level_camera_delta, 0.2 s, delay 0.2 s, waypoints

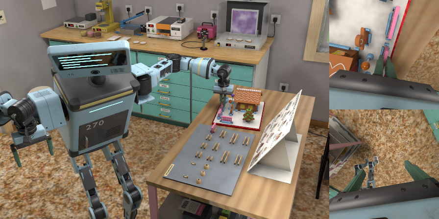R -524 751 1008, 0 100 0, -83 0 -56, 110. L 312 953 1760, 0 100 0, -94 0 33, 7. Base. Camera 1012, -2 49 87, 100 4 0

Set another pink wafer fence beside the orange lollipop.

R500500500 L500509500500500501493 B500500500
